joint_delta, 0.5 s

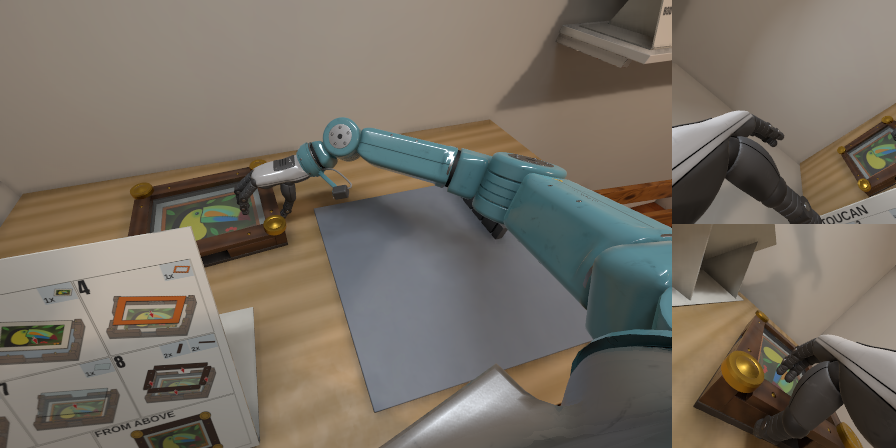R joints 73 38 -66 81 109 -43 -51, 605 -90 45, 14 37 -92, 32 86 40, 61, tips 16 3 124, 24 79 125, 6 80 126. L joints 22 139 51 116 118 -72 59, 386 189 483, 31 1 -95, -95 0 -31, 96, tips 15 12 123, 21 -106 124, 4 -106 125. Torso joints 209. Base. Head -28 49. Camera 179 -37 458, 58 -31 -75, -47 -88 0

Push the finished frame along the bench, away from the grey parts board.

R532371492376470504504475t499522499i500500500m500500500 L500499499500500500499500 B500500500
